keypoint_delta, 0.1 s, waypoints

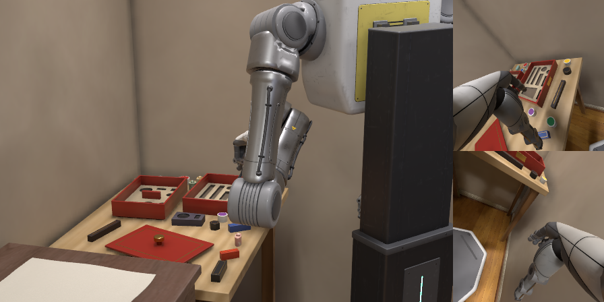R 455 753 1793, 11 99 -8, -76 13 63, 104, tips 9 -10 133, 25 112 135, 7 113 135, -11 113 131. L 59 564 1673, -2 100 2, 56 3 -83, 74, tips 9 10 133, 17 -112 134, 7 -47 81, -10 -43 72. Base. Camera 1519, -1 29 96, 100 2 0

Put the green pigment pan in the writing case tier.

R500500501500500500500501500t500500500i500500500m500500500r500500500 L501511499494500508504501494t501494501i500509502m500500500r500500501 B500500499
